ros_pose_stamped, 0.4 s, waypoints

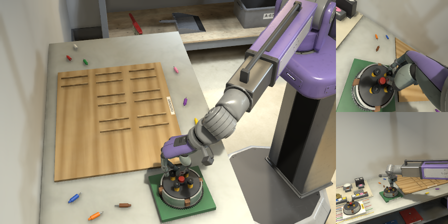R 654 248 946, 0 0 -100, 79 -61 0, 5, tips 15 36 121, 23 67 123, 5 44 116, -8 28 65, -17 31 56. Base. Camera 997 916 1847, -32 -67 -67, -90 43 0
pose: {position: {x: 0.6538, y: 0.2479, z: 0.9456}, orientation: {x: 0.897, y: 0.443, z: -0.001, w: 0.001}}
gripper: {position: 0.0046}
thumb: {thumb_x: 0.0154, thumb_y: 0.0359, thumb_z: 0.1210}
index: {index_x: 0.0234, index_y: 0.0675, index_z: 0.1233}
middle: {middle_x: 0.0051, middle_y: 0.0436, middle_z: 0.1155}
ring: {ring_x: -0.0080, ring_y: 0.0282, ring_z: 0.0646}
little: {little_x: -0.0173, little_y: 0.0313, little_z: 0.0564}
base: {forward: 0.0000, left: 0.0000, turn_left: 0.000}

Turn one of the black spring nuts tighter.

pose: {position: {x: 0.6542, y: 0.2479, z: 0.9457}, orientation: {x: 0.897, y: 0.442, z: -0.001, w: 0.001}}
gripper: {position: 0.0370}
thumb: {thumb_x: 0.0154, thumb_y: 0.0245, thumb_z: 0.1218}
index: {index_x: 0.0234, index_y: 0.0742, index_z: 0.1233}
middle: {middle_x: 0.0074, middle_y: 0.0802, middle_z: 0.1231}
ring: {ring_x: -0.0089, ring_y: 0.0309, ring_z: 0.0757}
little: {little_x: -0.0174, little_y: 0.0320, little_z: 0.0676}
base: {forward: 0.0000, left: -0.0001, turn_left: 0.000}
